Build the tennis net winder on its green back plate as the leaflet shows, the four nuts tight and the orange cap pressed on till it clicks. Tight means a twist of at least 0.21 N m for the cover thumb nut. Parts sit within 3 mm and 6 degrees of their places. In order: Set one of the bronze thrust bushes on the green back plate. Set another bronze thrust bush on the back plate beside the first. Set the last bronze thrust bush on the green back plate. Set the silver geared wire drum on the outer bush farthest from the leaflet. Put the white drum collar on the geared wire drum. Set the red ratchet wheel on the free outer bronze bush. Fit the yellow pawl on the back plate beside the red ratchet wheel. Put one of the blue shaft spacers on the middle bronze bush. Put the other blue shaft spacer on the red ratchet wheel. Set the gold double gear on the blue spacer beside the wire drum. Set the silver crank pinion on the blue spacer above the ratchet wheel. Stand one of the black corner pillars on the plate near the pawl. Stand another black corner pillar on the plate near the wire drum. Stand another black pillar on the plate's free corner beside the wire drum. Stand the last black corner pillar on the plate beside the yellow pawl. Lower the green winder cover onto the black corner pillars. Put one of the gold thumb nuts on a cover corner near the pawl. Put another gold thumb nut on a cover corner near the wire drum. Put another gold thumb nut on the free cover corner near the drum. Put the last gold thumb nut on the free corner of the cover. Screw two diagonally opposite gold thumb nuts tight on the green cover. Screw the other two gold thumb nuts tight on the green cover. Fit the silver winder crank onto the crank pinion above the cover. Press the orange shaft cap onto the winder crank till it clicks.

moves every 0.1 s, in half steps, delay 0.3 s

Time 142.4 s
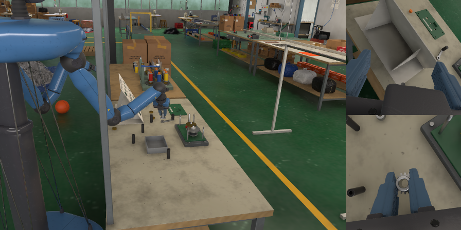C521 R497668680511587548598500478020e428646607 L382616719556554563582475449094e318648646

R603470519505526497500
R595478517505524497500
R582486516505522497500
R558500511505516497500
R535510507503510498500
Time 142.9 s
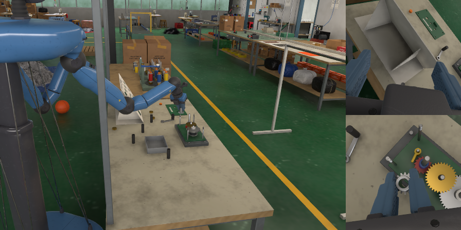C521 R526660685524585546589500454020e446632615 L382616719556554563582475449094e318648646

R514510503
hold
R497500499
hold
hold
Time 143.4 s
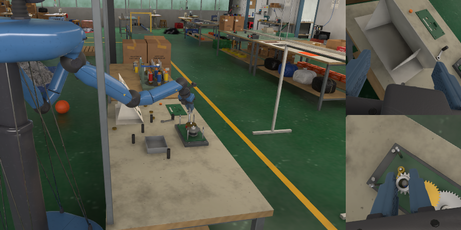C521 R538661687530584546583501445020e453623618 L382616719556554563582475449094e318648646

hold
R499504503
R499510505
R498512504
R498512501
R500514500
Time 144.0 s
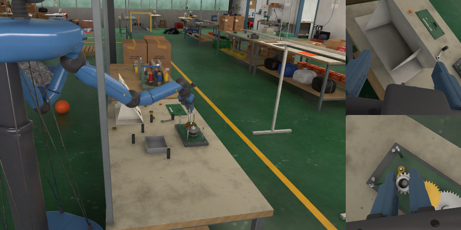C521 R538662687530584546583501445020e453624618 L382616719556554563582475449094e318648646

R500518500
R499530498
R499542498
R500544500
R500538500
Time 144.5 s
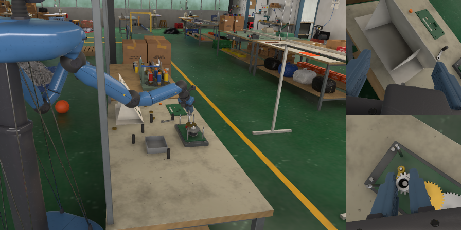C521 R538667687530584546584500445020e453624618 L382616719556554563582475449094e318648646

R500528500
R500516500
R500506500
hold
hold
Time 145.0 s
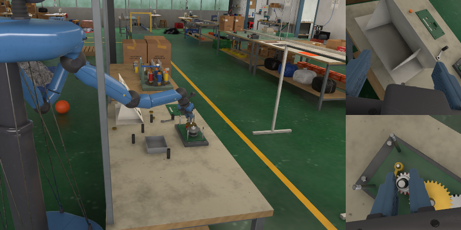C521 R538678688530584546584501445020e453624618 L382616719556554563582475449094e318648646

R500500500500500500515
R500500500500500500506
hold
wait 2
R499500498
hold
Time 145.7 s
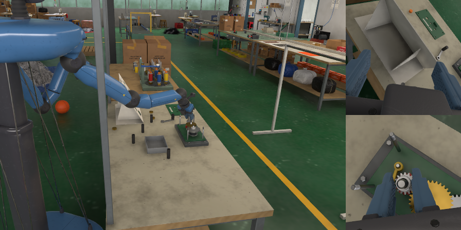C521 R538678688530584546584500445034e453624618 L382616719556554563582475449094e318648646

hold
R500488500
R500470500
R490454499500498500500
R476446498500496500500
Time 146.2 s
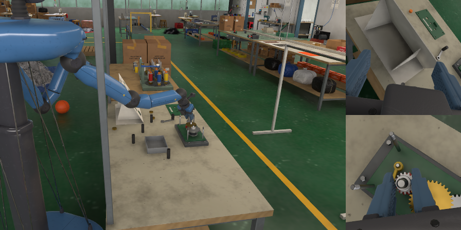C521 R538678687530584546584500445026e452624618 L382616719556554563582475449094e318648646

R450462498500492500515
R418492496498488501500
R396514495498486501500
R392522496500484500500
R394524495500482500500
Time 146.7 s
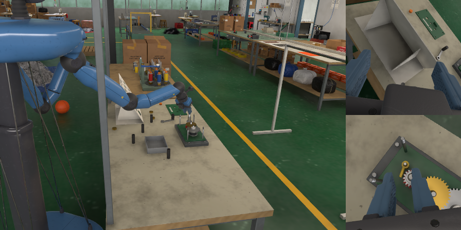C521 R532668687529584547585500448026e449629617 L382616719556554563582475449094e318648646

R394526495498484501500
R393526493498484501500
R394526495501482502500
R392526496501482502500
R394524495501484502500
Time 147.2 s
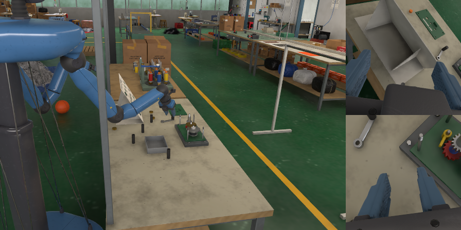C521 R503673686522584549592499460041e430644609 L382616719556554563582475449094e318648646

R400522493500486500500
R410520494500486500500
R428518497501488502500
R448512499501492502500
R469508500
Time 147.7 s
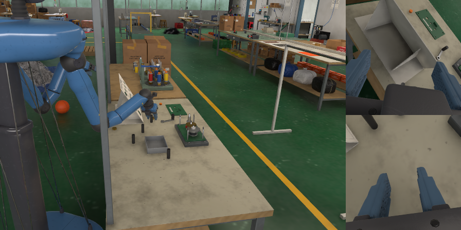C521 R474679684514584552597499475041e412653600 L382616719556554563582475449094e318648646

R487504498500498500500
hold
hold
R499512498501500502494
R496524498
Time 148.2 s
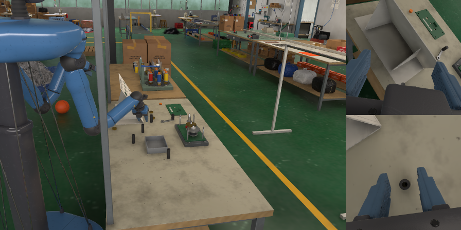C521 R462682684511584554598500481041e405655595 L382616719556554563582475449094e318648646

R497534499
R499536498500498500500
R499530498
R500522500
R500510500
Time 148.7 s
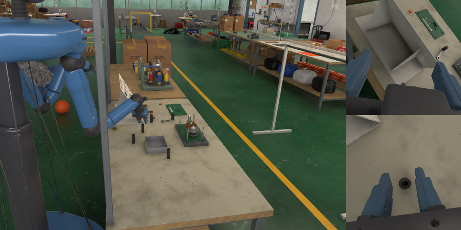C521 R461687684510584554598501481035e404656593 L382616719556554563582475449094e318648646

hold
hold
R500500500500500500465
hold
hold
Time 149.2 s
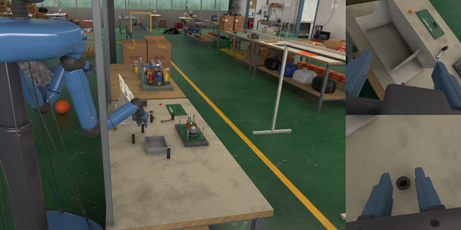C521 R461692684509584554598501482035e404656593 L382616719556554563582475449094e318648646

hold
hold
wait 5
R502482499
R507464500500502500500
R529456506500504500500
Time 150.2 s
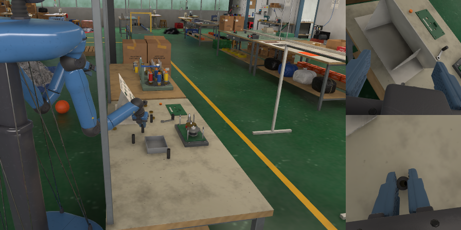C521 R461692684509584554598501482017e404656593 L382616719556554563582475449094e318648646

R553452510500506500500
R574456514498510501500
R587460515498512501500
R590462518500512500500
R592462517499512498500
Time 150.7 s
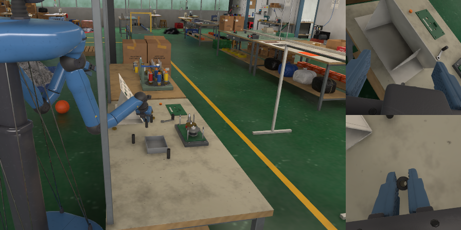C521 R470682685511584554598501478017e408655597 L382616719556554563582475449094e318648646

R592464517499512498500
R590464518502512499500
R592464517502512499500
R589464516502512499500
R581468514500512500500
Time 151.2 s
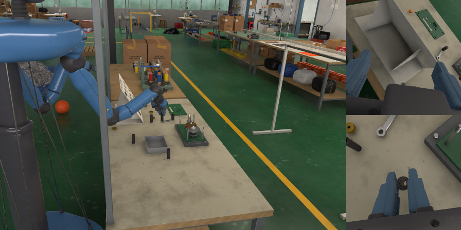C521 R495672690517584551594501467017e425647609 L382616719556554563582475449094e318648646

R568472512499510498500
R550480509501508497500
R532486506
R515492502
R504496500
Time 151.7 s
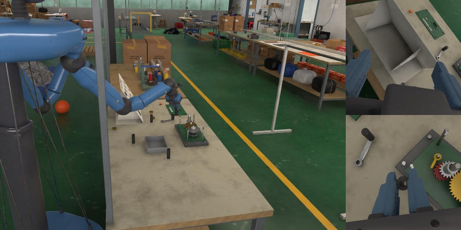C521 R517663694523584550591501458017e441634617 L382616719556554563582475449094e318648646

hold
hold
R505500511
R508502521
R509506523500502500500
R507510519
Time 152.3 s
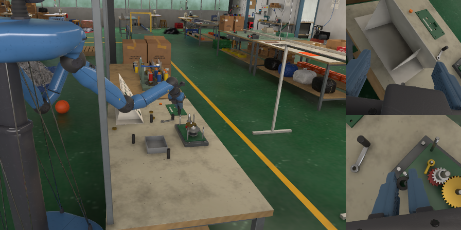C521 R521662694524583550590500457017e444631619 L382616719556554563582475449094e318648646

R505508511500500500500
R501508502
R499510498
R499508498
R500504500
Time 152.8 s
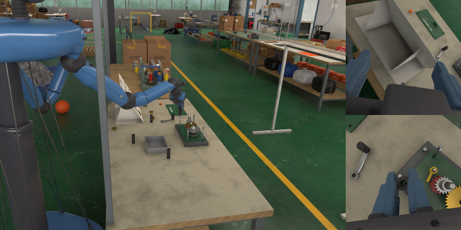C521 R523664699524584549590500456017e446628622 L382616719556554563582475449094e318648646

hold
hold
hold
R499516498
R499536498
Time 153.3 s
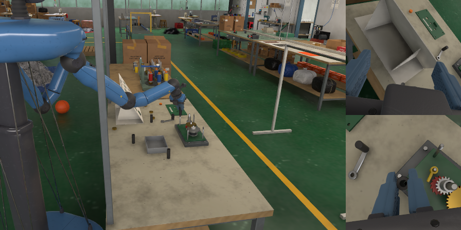C521 R523666699524584549590500456017e446628622 L382616719556554563582475449094e318648646

R500550500
R500554500
R500552500
R500546500
R499534498
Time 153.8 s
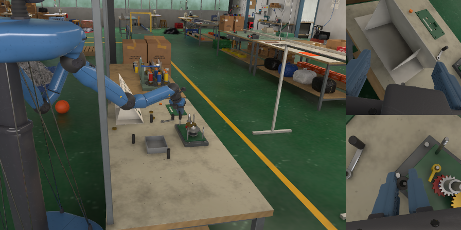C521 R523675699524584549590501456017e446628621 L382616719556554563582475449094e318648646

R499522498
R500510500
R498502501
hold
hold
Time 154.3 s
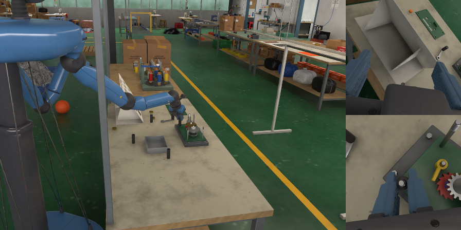C521 R523685699524584550590500456017e446628621 L382616719556554563582475449094e318648646

R500500500501500502515
R500500500501500502507
hold
hold
R500496500
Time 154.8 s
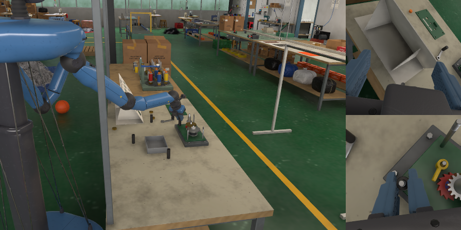C521 R523685699523583550590501456017e446628621 L382616719556554563582475449094e318648646

R500480500
R500462496
R498448485500502500500
R495444468498506501516
R490464438498510501500
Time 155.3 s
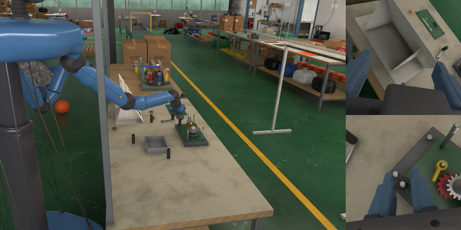C521 R523682699523583550590501456024e446628621 L382616719556554563582475449094e318648646

R485492411498514501500
R483508395498516501500
R483510395498516501500
R483512395498516501500
R483514395498516501500
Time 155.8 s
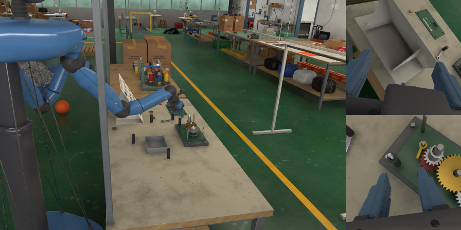C521 R520673683527584547586501448040e440637613 L382616719556554563582475449094e318648646

R483514395498516501500
R482512394498516501500
R483512395500516500500
R483514395500516500500
R485514394499516498500
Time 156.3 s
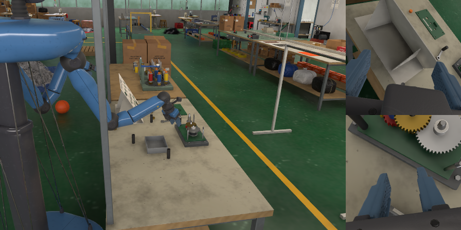C521 R515676654534585541577501436040e427649598 L382616719556554563582475449094e318648646

R483512395499516498500
R483512395500516500500
R484512397500516500500
R486510408499516498500
R486510419499514498500
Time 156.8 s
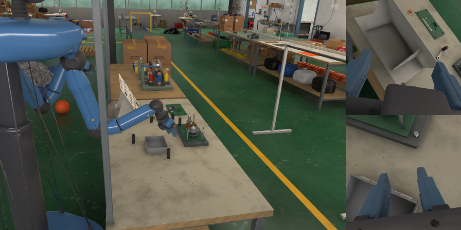C521 R510679625540584536566500425040e414655586 L382616719556554563582475449094e318648646

R489508439500510500500
R494504459500506500500
R497502480
hold
hold
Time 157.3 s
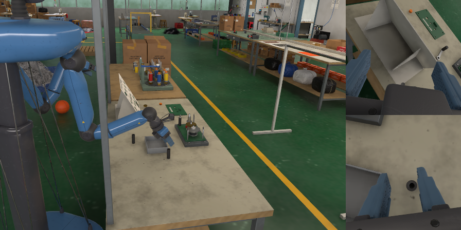C521 R506682604545584531557501418040e404657581 L382616719556554563582475449094e318648646

hold
R502512499500500500494
R503526498
R502534496
R501536497
R500532500
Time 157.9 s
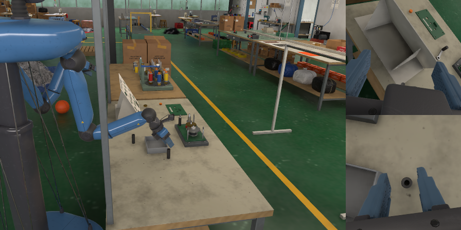C521 R506683602545584531556500417040e403657581 L382616719556554563582475449094e318648646

R500522500
R500510500
hold
hold
R499500498500500500465
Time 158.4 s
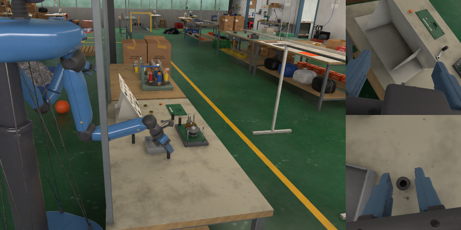C521 R506692602545584531556500417034e401657581 L382616719556554563582475449094e318648646

hold
hold
hold
hold
hold
hold
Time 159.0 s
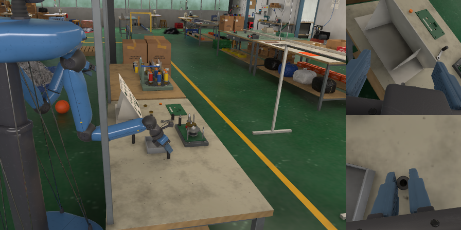C521 R506692602545584531556500417018e401657581 L382616719556554563582475449094e318648646

hold
R501482502
R504464507
R513452525500496500500
R525450545498492501500
R536450563498488501500
R542452573500486500500
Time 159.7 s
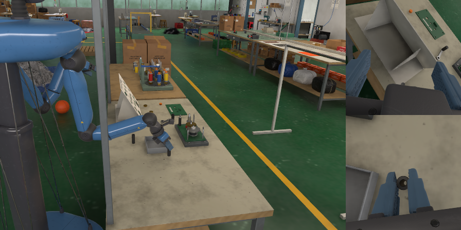C521 R507687603545584531557500417018e402657581 L382616719556554563582475449094e318648646

R544454576501486502500
R545456578501486502500
R545458578502486499500
R541458576502486499500
R537462569502486499500
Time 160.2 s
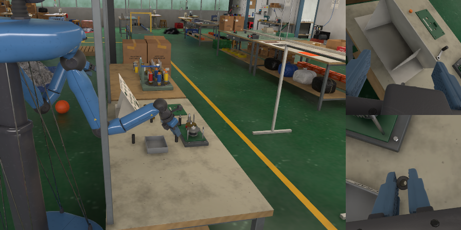C521 R518674622540584535566500425018e419653585 L382616719556554563582475449094e318648646

R534468559502490499500
R526476543502492499500
R517482527499494498500
R507490515
hold
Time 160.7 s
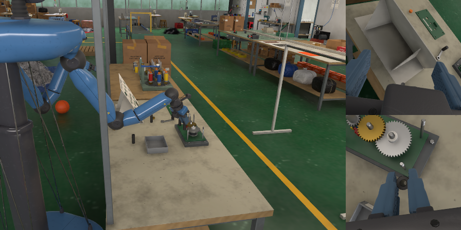C521 R529664640536584541574500433018e436645594 L382616719556554563582475449094e318648646

hold
hold
hold
R507500508
R514502515503500501500
R515504517
